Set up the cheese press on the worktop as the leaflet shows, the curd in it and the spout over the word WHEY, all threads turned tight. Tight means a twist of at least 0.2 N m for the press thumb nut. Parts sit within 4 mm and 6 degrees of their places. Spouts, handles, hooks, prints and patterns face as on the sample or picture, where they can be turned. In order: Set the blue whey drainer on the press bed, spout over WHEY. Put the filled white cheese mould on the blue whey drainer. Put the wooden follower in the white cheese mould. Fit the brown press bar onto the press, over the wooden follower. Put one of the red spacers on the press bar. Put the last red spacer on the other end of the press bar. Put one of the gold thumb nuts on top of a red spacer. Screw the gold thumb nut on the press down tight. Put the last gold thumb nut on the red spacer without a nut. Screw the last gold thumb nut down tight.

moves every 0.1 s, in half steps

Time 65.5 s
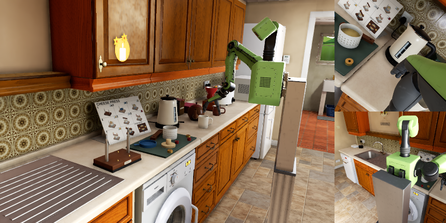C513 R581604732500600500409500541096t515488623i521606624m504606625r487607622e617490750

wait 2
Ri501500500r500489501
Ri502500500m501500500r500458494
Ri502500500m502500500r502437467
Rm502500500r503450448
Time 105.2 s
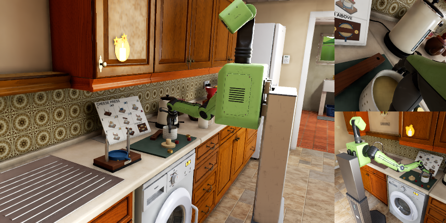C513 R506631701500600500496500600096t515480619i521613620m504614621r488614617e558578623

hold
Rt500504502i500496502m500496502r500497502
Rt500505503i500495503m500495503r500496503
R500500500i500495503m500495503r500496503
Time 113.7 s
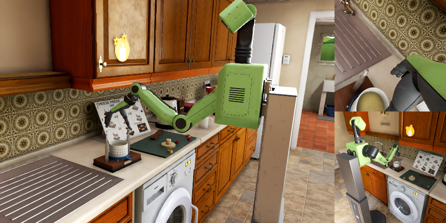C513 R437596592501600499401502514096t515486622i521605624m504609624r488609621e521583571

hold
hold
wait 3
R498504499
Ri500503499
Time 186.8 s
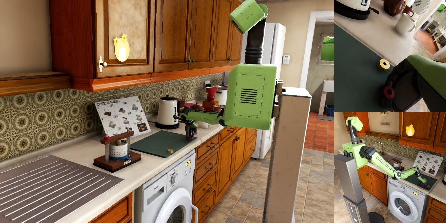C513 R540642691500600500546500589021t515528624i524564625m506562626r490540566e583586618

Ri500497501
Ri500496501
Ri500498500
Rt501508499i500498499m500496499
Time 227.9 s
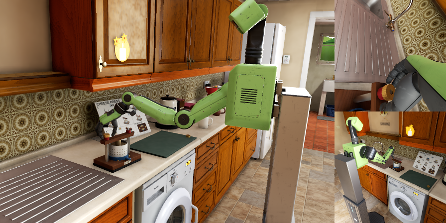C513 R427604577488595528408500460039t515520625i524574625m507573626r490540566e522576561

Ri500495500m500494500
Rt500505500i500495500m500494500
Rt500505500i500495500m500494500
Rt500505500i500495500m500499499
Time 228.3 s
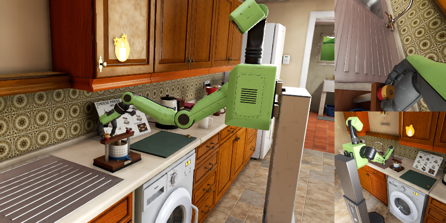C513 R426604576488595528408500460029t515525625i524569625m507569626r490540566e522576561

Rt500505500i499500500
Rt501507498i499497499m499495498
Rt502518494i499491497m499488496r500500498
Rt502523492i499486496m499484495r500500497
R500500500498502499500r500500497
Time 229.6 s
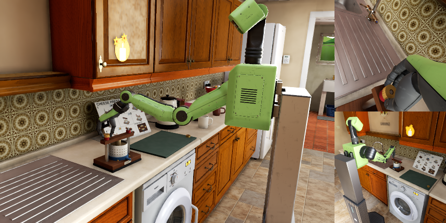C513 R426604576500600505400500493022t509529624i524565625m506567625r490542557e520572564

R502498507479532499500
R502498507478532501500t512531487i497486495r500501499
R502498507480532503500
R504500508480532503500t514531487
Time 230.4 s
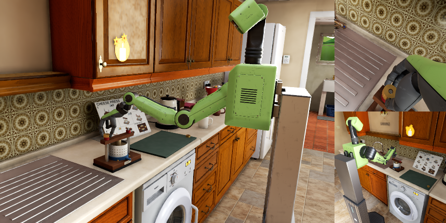C513 R426604576491597477407500536022t508530623i524565625m506568625r490543556e523577565

R504500506486520503500
Rt517531487i497484494
hold
Rt519531487
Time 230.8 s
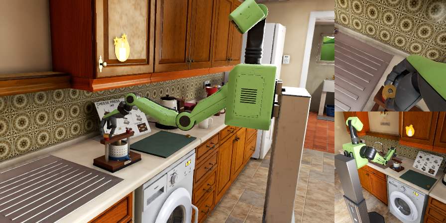C513 R426604576487595472410500543022t509530623i525565625m506568625r490543556e524578565

Rt514524492i497487496m499485495
Rt505508498i499496499m500495499
Rt499499500i500501500m500501500
Rt499498500i500502500m500502500
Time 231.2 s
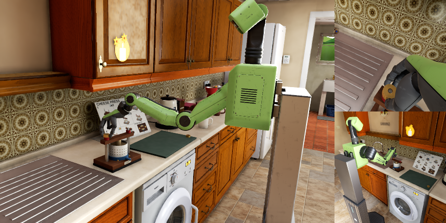C513 R426604576487595472410500543024t508529623i526566626m506570626r490543556e524578565

Rt500497500i499503500m500502500
Rt500496500i499503500m500503500
Rt503490500i499508499m500508499r500498504
Rt505491501m500505500r500499505
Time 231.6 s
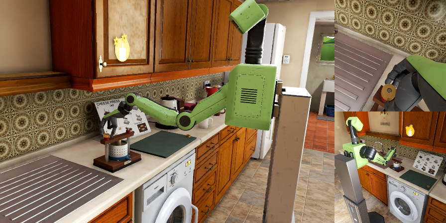C513 R427604577487595472410501544034t509524623i525572626m506574626r490542557e524578565

Rt505494501i499504500m500501500r500499505
Rt504498501r500499506
Rr500499505
Rr500499504
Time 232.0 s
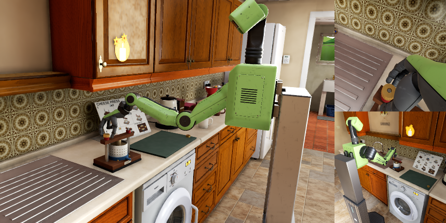C513 R427604577487595472410501544043t514518625i524576626m506576626r490541564e524578565

R500500500
hold
hold
R500488500
R500474500t500499500i500501500m500502500
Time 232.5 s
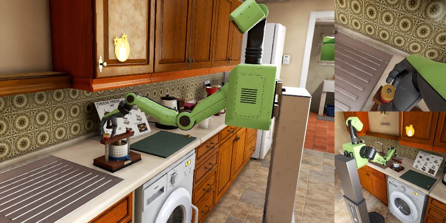C513 R427603577487595472410501544043t515518625i524576626m506575626r490540566e524578565

R500456500
R500452500
R499466497i500501500
R501488498500498500500
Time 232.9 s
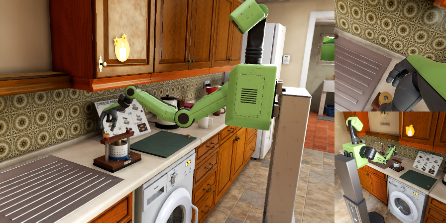C513 R427595577487595472410500543045t514517625i524577626m506577626r490540566e522576565

R500498500
hold
R500500500500500500500
hold
R510500514500504500500
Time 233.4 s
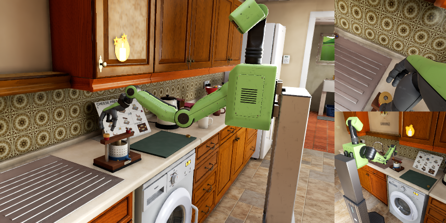C513 R427595577487595472410500543045t514517625i524577626m506577626r490540566e522576565

R525498541501510498500
R542498566501516496500
R554498584501520496500
R560500590504522495500
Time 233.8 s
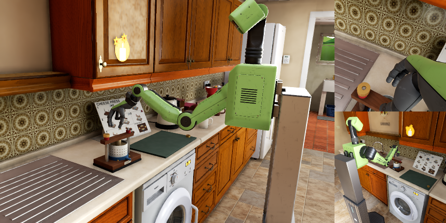C513 R436595592486596475416502554045t514517625i524577626m506577626r490540566e526580571

R564504592504524495500
R564508592504526495500
R563512589505526493500
R563516589505524491500
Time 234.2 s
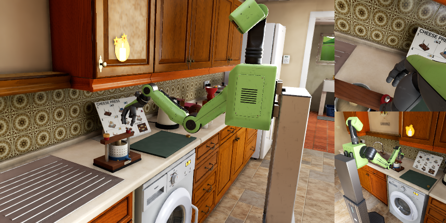C513 R448596608485597479426503567045t514517625i524577626m506577626r490540566e535585581

R565520590505526491500
R566524588505526493500
R564528587505526493500
R564530587503528491500
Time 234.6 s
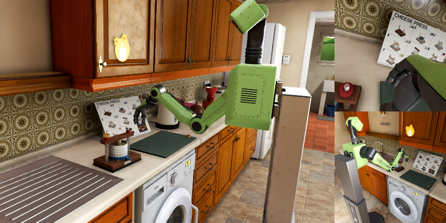C513 R464602628487598486442504581045t514517625i524577626m506577626r490540566e544589591

R564532587503528491500
R564532587505526491500
R566534586505526491500
R566532586505528491500
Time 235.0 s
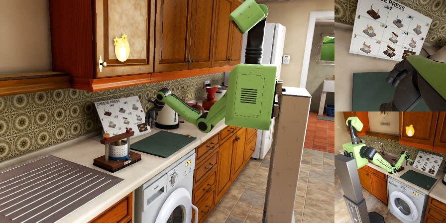C513 R477609646491599491459505591045t514517625i524577626m506577626r490540566e553589600

R567530584503528491500
R567530584503528491500
R568530582505528493500
R570532583505528493500
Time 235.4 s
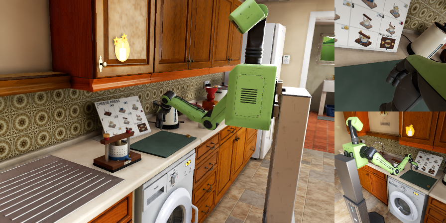C513 R492616664496600494479505598045t514517625i524577626m506577626r490540566e562588608

R570530581505526493500
R572528582503526492500
R573528580503528492500
R573528580504528495500
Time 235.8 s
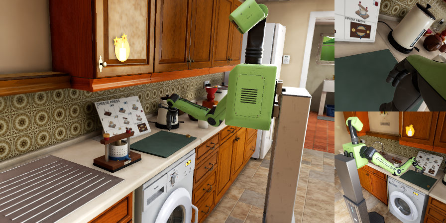C513 R505621678500600496496504600045t514517625i524577626m506577626r490540566e568584615

R575528579504526495500
R578528578503526497500
R579526576503528497500
R580526572503526499500
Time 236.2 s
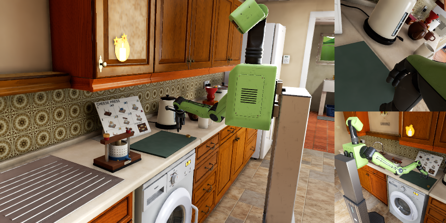C513 R523628697502600498518502598045t514517625i524577626m506577626r490540566e572580621

R581528568504526500500
R574528559504522501500
R564524547503518503500
R544516531501512503500
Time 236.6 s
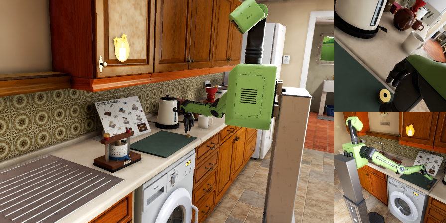C513 R538634708501600500533500594045t514517625i524577626m506577626r490540566e573575625

R521508512502506501500
hold
hold
hold
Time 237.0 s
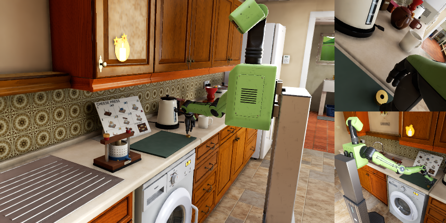C513 R539634709500600500534500594045t514517625i524577626m506577626r490540566e574574625

R501520498500494500500
R498540499500488500500
R499542497498488499500
R498528499500490500500
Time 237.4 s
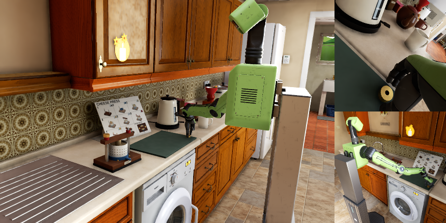C513 R539641709500600500528500596045t514517625i524577626m506577626r490540566e572575625

hold
R501504498
hold
R500500500t501506500i500494500m500495500
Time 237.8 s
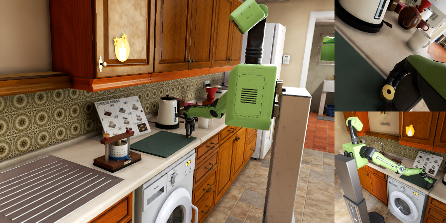C513 R539642709500600500526500596045t514517625i524577626m506577626r490540566e572575624

hold
Ri500494500m500495500
Rt500505500i500494500m500495500
Rt500505500i500494500m500495500
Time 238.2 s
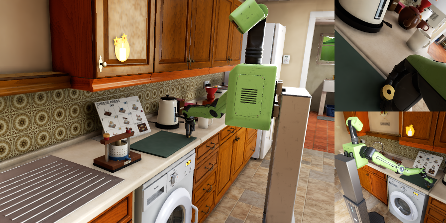C513 R539642709500600500526500596031t515523625i524569626m506570626r490540566e572575624

Rt500505500i500494500m500494500
Rt500506500i500494500m500494500
Rt500501500i500499500m500494500
Rt500506499i499496499m500498499
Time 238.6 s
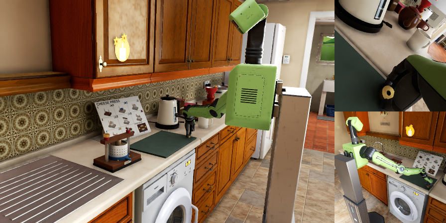C513 R539642709500600500526500596026t515524625i524566626m506565626r490540566e572575624

Rt501513497i499494498m500496498r500500498
Rt501519495i499491498m500494497r500500497
Rt502517495i499492497r500500497
Rt502518495i498490497m500492497r500500497
Rr500500497
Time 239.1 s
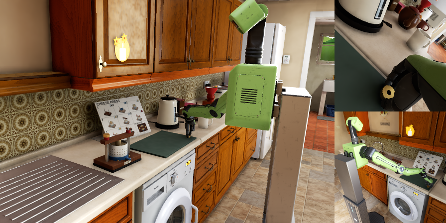C513 R539642709500600500526500596024t515527625i524565626m506565626r490540563e572575624

Rr500500497
hold
Rt502519495r500501497
R500492500500502500500i498489497m499491497
